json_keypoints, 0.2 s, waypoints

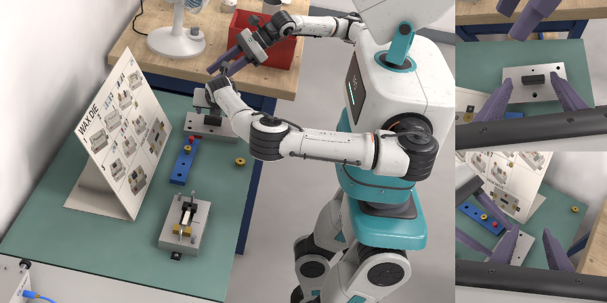R 486 -314 177, 72 26 -64, 34 -94 0, 48. L 474 -240 96, 1 -66 -75, -100 -2 0, 76. Base. Camera 513 1241 1150, -5 -77 -63, -99 -3 13
{"right": {"points": [400.1, -345.7, 254.2, 474.7, -282.5, 176.9, 497.8, -346.0, 176.8]}, "left": {"points": [472.9, -160.5, 185.4, 426.4, -241.1, 95.8, 522.4, -239.1, 95.6]}, "base": [0.0, 0.0, 0.000]}

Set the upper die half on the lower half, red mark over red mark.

{"right": {"points": [399.8, -345.7, 253.0, 474.5, -282.4, 175.7, 497.5, -345.9, 175.5]}, "left": {"points": [475.4, -166.1, 183.6, 425.2, -244.9, 94.2, 521.2, -247.3, 94.0]}, "base": [-0.8, 0.0, 0.000]}
